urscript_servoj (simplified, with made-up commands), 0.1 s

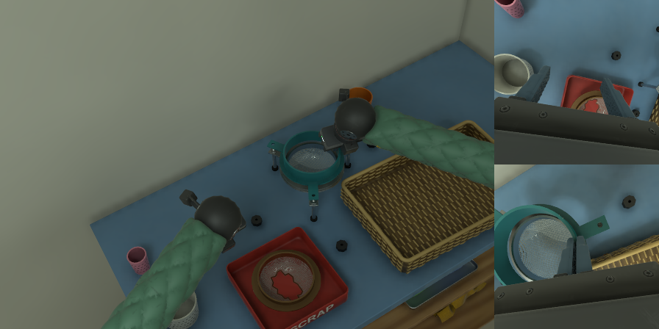R joints 47 33 -50 87 -146 82 50, 938 -246 127, 43 -9 -90, -20 -98 0, 2. L joints 62 41 -76 105 48 -76 -112, 826 139 169, 41 -6 -91, 5 -99 9, 80. Torso joints 840. Camera 108 327 1288, 59 -23 -77, -47 -88 -9
right: servoj([0.8213, 0.5755, -0.8734, 1.5194, -2.5486, 1.4266, 0.8704])
right: rq_move(249)
left: servoj([1.0767, 0.7161, -1.3184, 1.8293, 0.8344, -1.3243, -1.9623])
left: rq_move(71)
set_torso([0.840])

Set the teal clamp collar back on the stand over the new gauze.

right: servoj([0.8181, 0.5778, -0.8729, 1.5220, -2.5491, 1.4190, 0.8684])
right: rq_move(255)
